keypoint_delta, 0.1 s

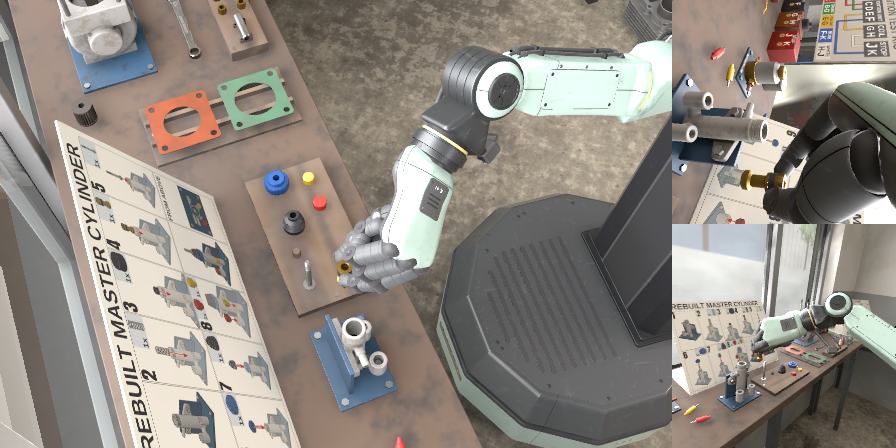R 11 824 404, -74 66 -10, 8 -6 -100, 3, tips 19 41 149, 21 73 149, 8 54 75, -13 51 68. Camera 985, 0 87 49, 100 1 0

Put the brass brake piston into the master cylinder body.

R508483458501500494500500503t502516495i502486496m500500500r500501499
